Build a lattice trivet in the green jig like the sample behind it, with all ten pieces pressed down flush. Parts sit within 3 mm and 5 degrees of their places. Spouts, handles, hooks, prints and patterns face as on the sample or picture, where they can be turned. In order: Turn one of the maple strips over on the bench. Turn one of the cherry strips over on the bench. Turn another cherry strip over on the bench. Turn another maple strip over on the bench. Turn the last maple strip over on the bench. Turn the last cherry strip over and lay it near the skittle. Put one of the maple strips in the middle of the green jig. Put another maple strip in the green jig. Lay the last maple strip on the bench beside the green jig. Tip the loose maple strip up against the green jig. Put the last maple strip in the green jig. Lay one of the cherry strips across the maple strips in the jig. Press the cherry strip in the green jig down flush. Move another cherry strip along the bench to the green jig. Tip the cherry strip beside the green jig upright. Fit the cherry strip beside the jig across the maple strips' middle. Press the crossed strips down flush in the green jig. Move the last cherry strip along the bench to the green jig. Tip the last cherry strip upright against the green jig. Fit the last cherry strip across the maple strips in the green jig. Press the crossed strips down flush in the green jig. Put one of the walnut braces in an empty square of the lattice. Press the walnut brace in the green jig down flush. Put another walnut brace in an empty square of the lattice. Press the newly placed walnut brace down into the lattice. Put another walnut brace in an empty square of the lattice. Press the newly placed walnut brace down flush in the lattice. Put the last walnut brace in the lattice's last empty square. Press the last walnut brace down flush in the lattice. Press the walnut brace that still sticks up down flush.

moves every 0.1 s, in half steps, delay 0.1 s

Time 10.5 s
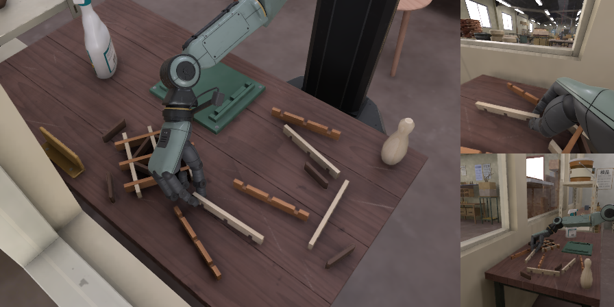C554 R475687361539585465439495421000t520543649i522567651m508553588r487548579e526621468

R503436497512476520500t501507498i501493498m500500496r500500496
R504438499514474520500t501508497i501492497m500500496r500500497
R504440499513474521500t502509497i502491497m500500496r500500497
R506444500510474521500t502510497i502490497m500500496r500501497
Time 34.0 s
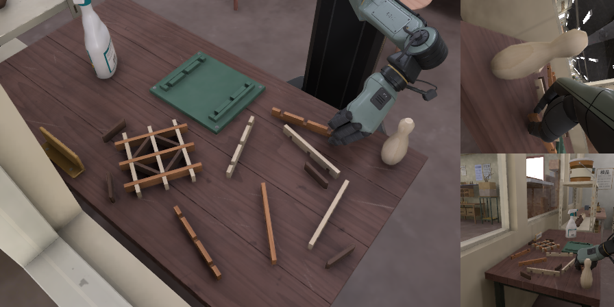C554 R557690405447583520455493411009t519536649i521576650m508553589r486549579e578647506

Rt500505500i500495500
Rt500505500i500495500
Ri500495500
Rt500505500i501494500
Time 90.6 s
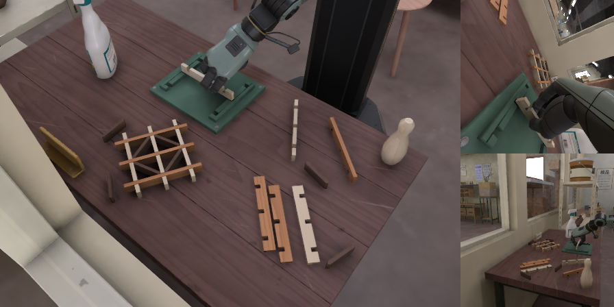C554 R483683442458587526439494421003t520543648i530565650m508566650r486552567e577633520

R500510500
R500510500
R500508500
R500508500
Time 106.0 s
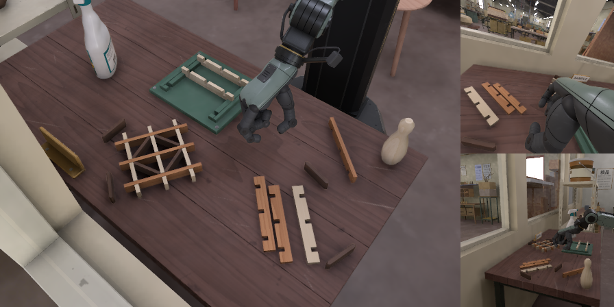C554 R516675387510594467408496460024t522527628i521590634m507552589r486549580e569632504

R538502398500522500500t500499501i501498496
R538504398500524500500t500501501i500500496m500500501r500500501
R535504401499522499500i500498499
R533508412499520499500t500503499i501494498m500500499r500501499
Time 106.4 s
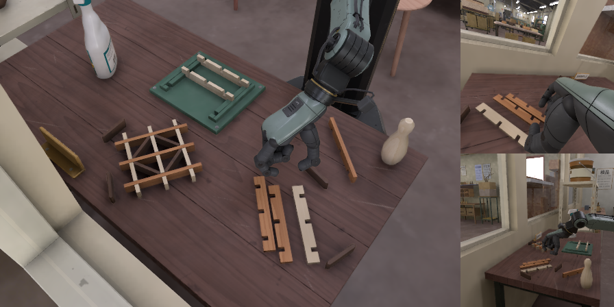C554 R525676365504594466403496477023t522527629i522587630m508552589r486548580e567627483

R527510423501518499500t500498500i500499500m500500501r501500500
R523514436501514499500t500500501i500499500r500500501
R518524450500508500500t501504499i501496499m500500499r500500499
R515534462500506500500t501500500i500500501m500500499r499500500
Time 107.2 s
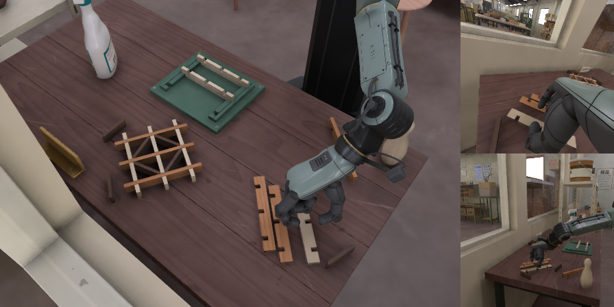C554 R533686343500594466400497492020t522529628i523583631m508552589r486549580e569609451

hold
hold
hold
R501506501
R500514503
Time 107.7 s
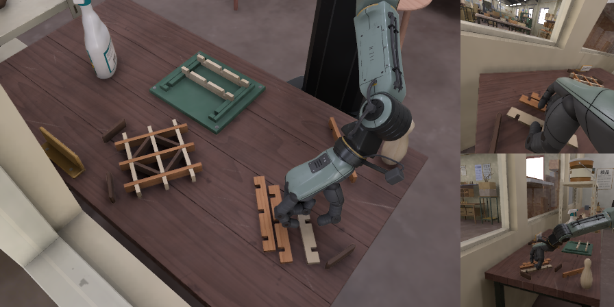C554 R532687343500594466400497491020t522529628i523583631m508552590r486549580e569608450

R500524503
R500530503
R499526501
R500518500
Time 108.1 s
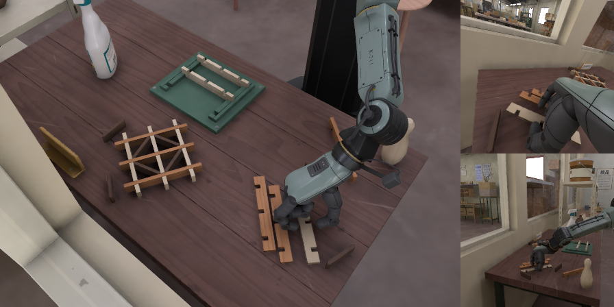C554 R533692344500594466400497491020t522529628i523583631m508552590r486549580e569606448

hold
R501504501
hold
Ri499501500
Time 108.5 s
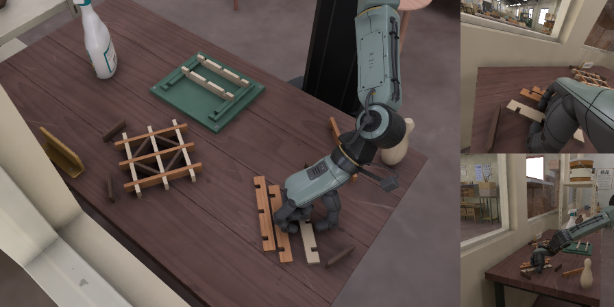C554 R533694344499594466400496491020t522529628i523583630m508552590r486549580e569604446

Rt501501500i500499500
Rt500504500i500495500
R499506501
Rt500504500
Ri500496500
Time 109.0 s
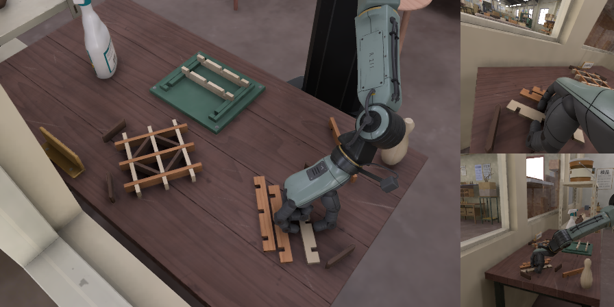C554 R532694344499594466400496491015t522532628i523579630m508552590r486549580e569604446

Rt500502500i500496500
Rt500502500i500496500
Rt500503500i501495500
Rt500503500
Rt500503500i501496500
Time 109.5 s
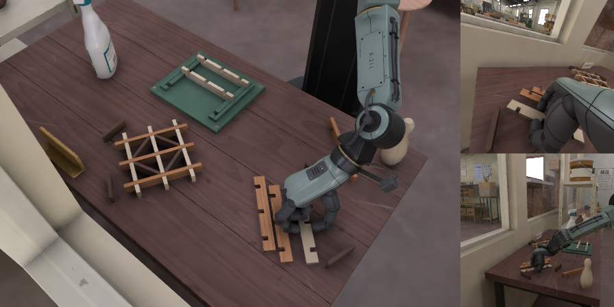C554 R532694344499594466400496491010t522535628i524576630m508552590r486549580e569604446

Rt500499500i500499500
Rt500502499i500498499m500500498r500500498
Rm500499496r500500496
Rt500504499i500497499
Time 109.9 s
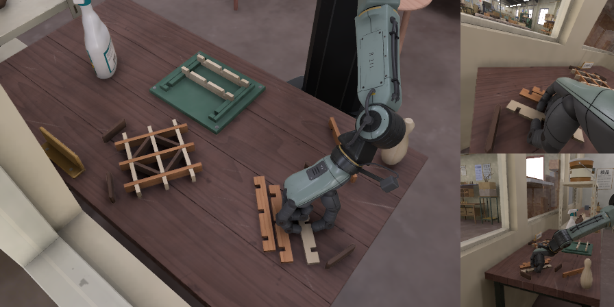C554 R532694344499594466400496491009t522535628i524574630m508552589r486549580e569604446

Rm500500496r500500496
R501502501m500500496r500500497
R501498501m500500496r500500497
R501492501i501496499m500500496r500501497
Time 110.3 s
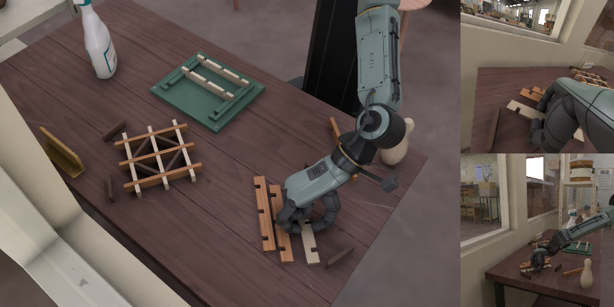C554 R532694344499594466400496491008t522536629i524574630m508552584r486549574e569604446

R500486500r500501497
R500482500t501502499i501497499m500501498r500501498
R499482501i500498499m500501500
R499482501m500501501r500500501
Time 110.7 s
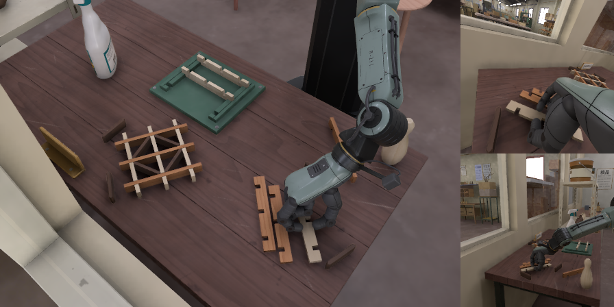C554 R533692344500594466400497491008t522536629i524574631m508552580r486550571e569606449

R500478500m500500502
R500478500
R500478500
R500482500
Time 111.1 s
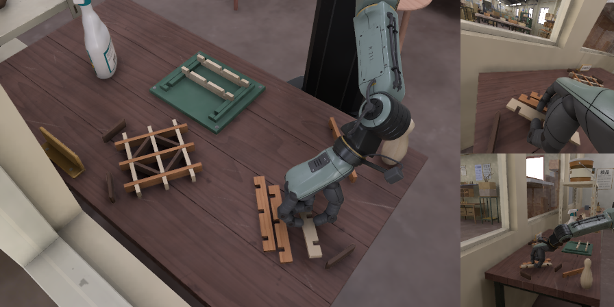C554 R532687344500594466400497491008t523536629i524574631m508553581r486550572e569609452

R500488500
R500494500
hold
hold
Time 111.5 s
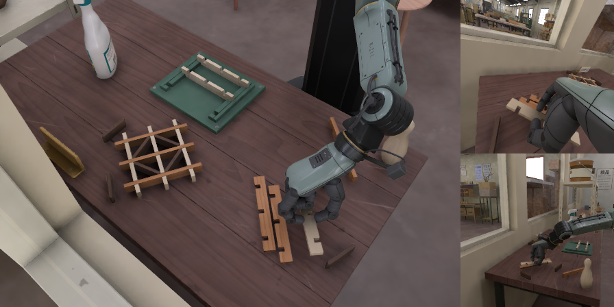C554 R532684344500594466400497491008t523536629i524574631m508553582r486550572e569610453

R496500504
R493500510
R486500520
R479498530
R471500544500504500500
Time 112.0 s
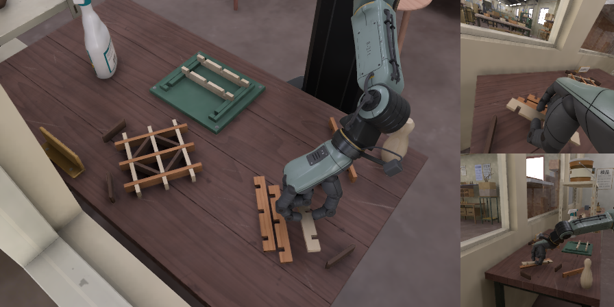C554 R531684346500594466400497491008t523536629i524574631m508553582r486550572e569612456

R465500553500512500500
R461500557503520500500
R460500559506528500500
R460500559506534500500t500503499i501497499m500500499
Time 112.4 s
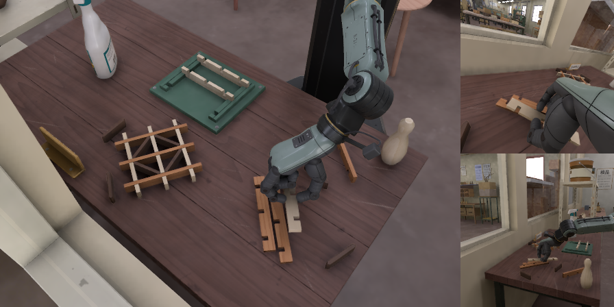C554 R523684357497594467400497500008t523536629i524574631m508553582r486550572e567618464

R460500559504534499500m500500498r500500499
R460500561504534499500t500504498i501496498m500501497r500501498
R460500561507534498500m500501497r500501497
R460498559507534498500m500501497
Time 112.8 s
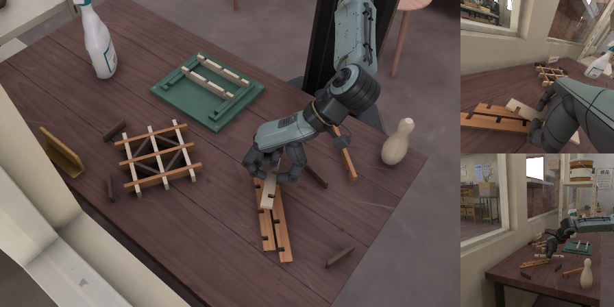C554 R514684371490595471403498525008t523536629i524574631m508553580r486550571e566620468

R457500559506534500500t500505498i500495498r500501498
R458502560504534499500m500500498
R458502560506532497500
R460504559506528497500
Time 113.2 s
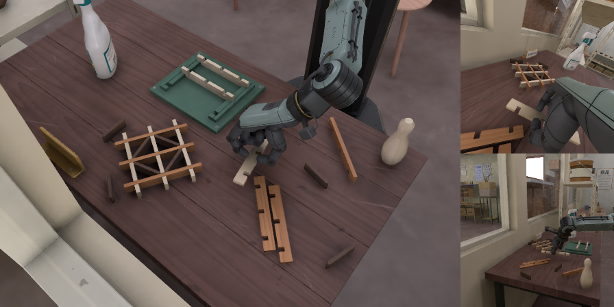C554 R505685384485596478413498549009t522536629i524574631m508554577r486551568e563620469

R461510554504524499500
R469522543t500504499i501496498
R479530530501504499500t500503499i500497499m500500502r500499501
R490530516m500499503r500499502
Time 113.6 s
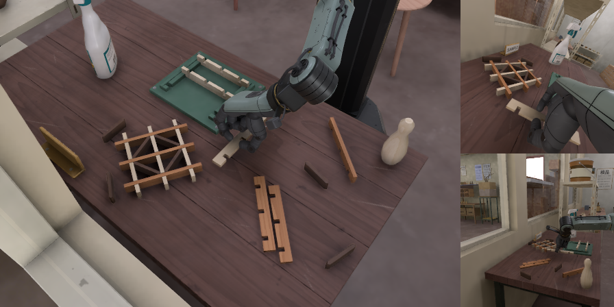C554 R496687396483597483422498563009t522536629i524574631m508554576r486552568e559621471

R499524504m500499504r500499503
R501516499m500499504r500499503
R501512499
R500508500
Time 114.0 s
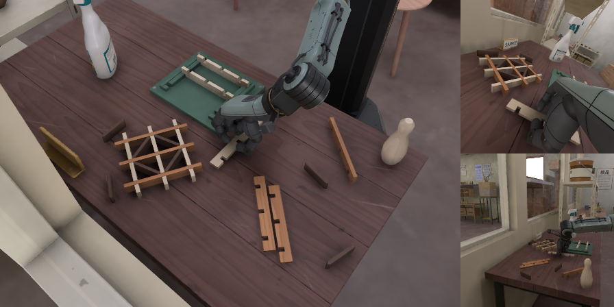C554 R495693398484597483422498563008t522536629i524574631m508553580r486550571e559621471

hold
R500502500
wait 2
Rt500501499i500499499
Rt500499500i500499500
R500500500i500501500
hold
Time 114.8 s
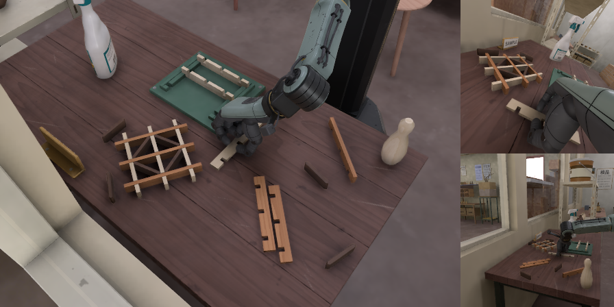C554 R495694398484597483422498563009t522535629i524574631m508552582r486550572e558621471

Rt500499500i500502500
Rt500497500i499505500m500500502r500499502
Rt500494500i499508500m500500505r500499505
Rm500500506r500499506
Rt500498500m500500505r500500505
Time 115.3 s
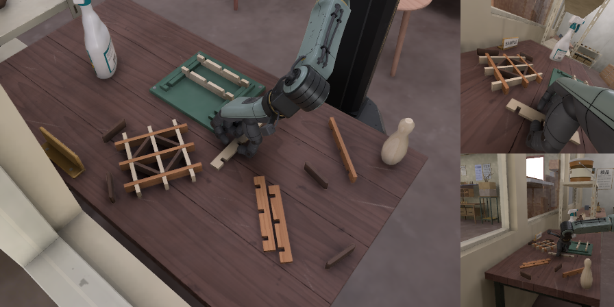C554 R495694398484597483422498563016t522531629i523581631m508552585r486549575e558621471

Rm500500503r500500503
Rm500500502
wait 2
R500488500
R500474500
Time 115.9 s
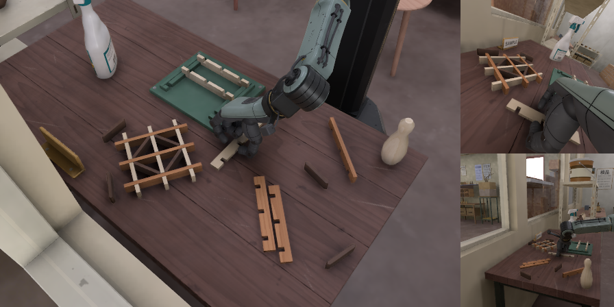C554 R495694398484597483422498563018t522530629i523583631m508552589r486549579e558621471

R500464500500498500500
R500460500501492499500
R500470500504480499500
R500484500506470497500
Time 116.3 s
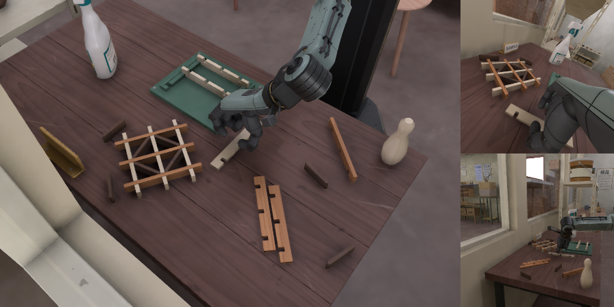C554 R495687398485597483420498561018t522530629i523583631m508552589r486549579e559622473

R499492501507466496500
R497492500507464496500
R500494500508464497500
R501494499508466497500
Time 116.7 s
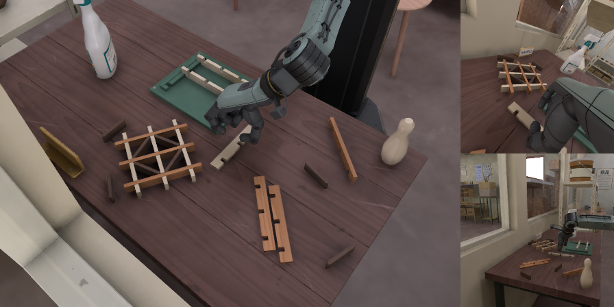C554 R495684398492599485408498539018t522530629i523583631m508552589r486549579e560625479

R503496500507466498500
R501494499507464498500
R501494501507464498500
R500494500507466498500
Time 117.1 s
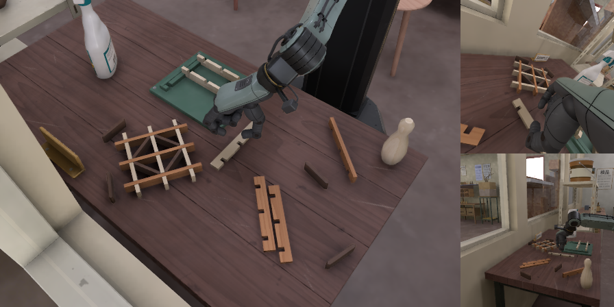C554 R496683398497599490401498512018t522530629i523583631m508552589r486549579e561627484

R503496500508466500500
R504494499508466500500
R506494500507466501500
R503494500509464503500
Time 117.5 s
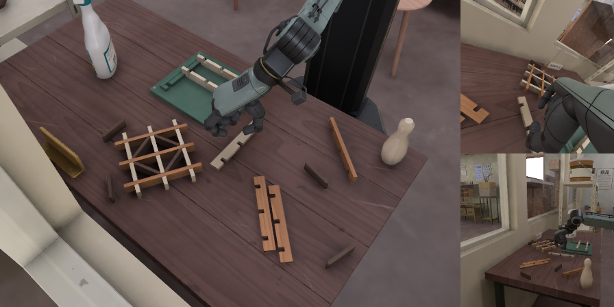C554 R496681398499600496401499485018t522530629i523583631m508552589r486549579e561628488

R504498501509464503500
R506496500507466501500
R506496500506466503500
R506496500507464504500
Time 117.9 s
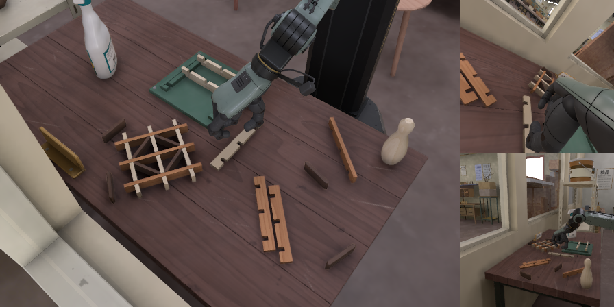C554 R497680399498600502409499459018t522530629i523583631m508552589r486549579e562629491

R507498501507464504500
R507496501507466504500
R506498503506466506500
R506498500506466506500
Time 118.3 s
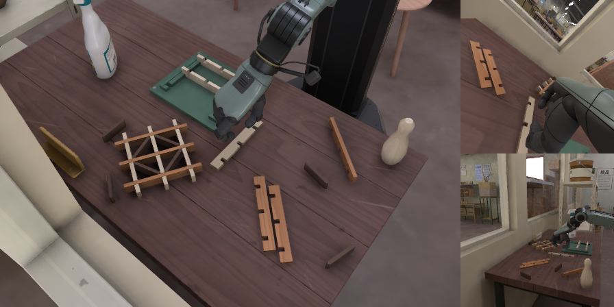C554 R499680399493599507423499436018t522530629i523583631m508552589r486549579e562630494

R507498501506466506500
R509498503506464506500
R509500503504464507500
R507498501504466507500
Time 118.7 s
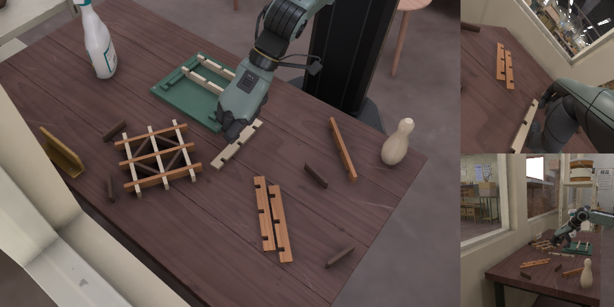C554 R500679400486599509444499417018t522530629i523583631m508552589r486549579e563630497

R507498501504466507500
R509500503503464506500
R507500504502464507500
R507498504503466508500
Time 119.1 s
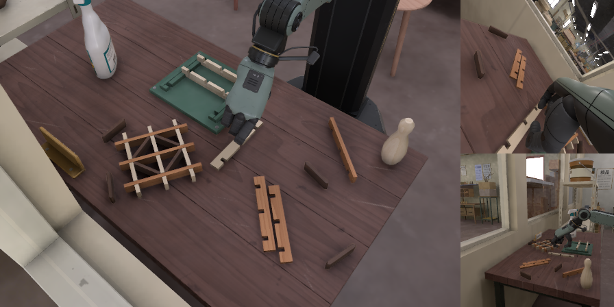C554 R501679400478597507468499405018t522530629i523583631m508552589r486549579e563631499

R509498503503466508500
R507500504502466507500
R506500503499464507500
R507498504500464508500
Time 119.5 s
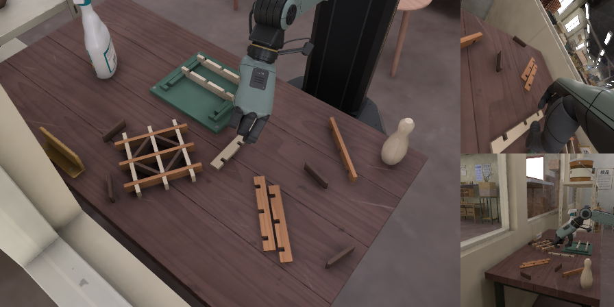C554 R503678400471596501495500400018t522530629i523583631m508552589r486549579e564631501

R507498504500466508500
R507500504499466507500
R507500504499464507500
R506500506499464507500
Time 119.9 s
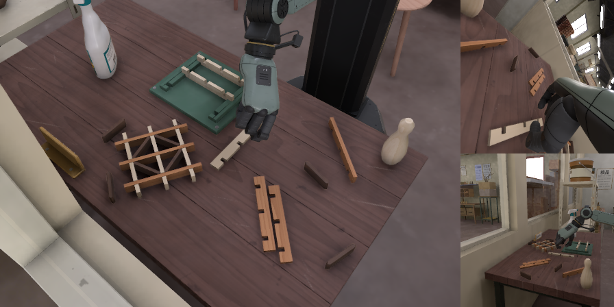C554 R504678401465593492522499402018t522530629i523583631m508552589r486549579e564632503

R504500504497466509500
R504500504497466509500
R507500504496464507500
R506498506496464507500
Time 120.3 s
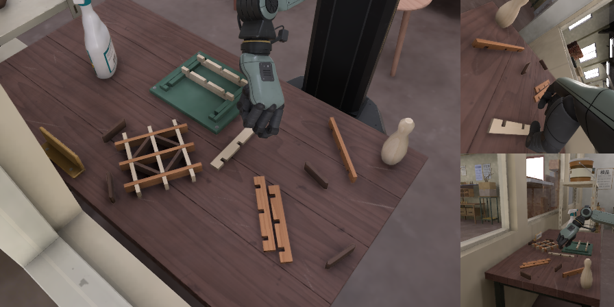C554 R505678401463591480547500412018t522530629i523583631m508552589r486549579e562632503

R506498506496466507500
R504500504496468504500
R503500503497480503500
hold
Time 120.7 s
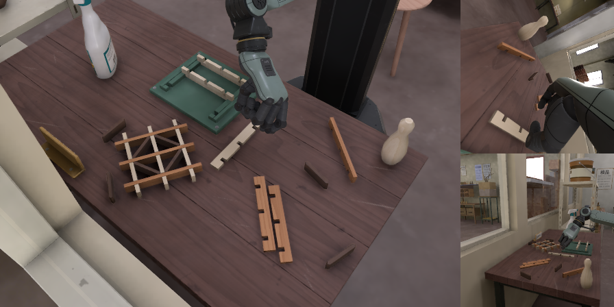C554 R507678402465588467569500428018t522530629i523583631m508552589r486549579e560631502

R500500500
hold
R500500500500498500500
R504498501499490501500
R507498504497484503500
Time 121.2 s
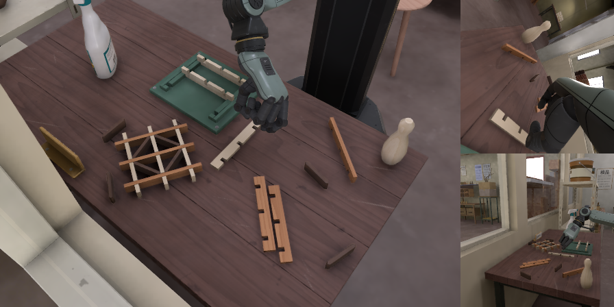C554 R507678402466587465572500430018t522530629i523583631m508552589r486549579e560631502

R506498506499488501500
hold
R501500499
hold
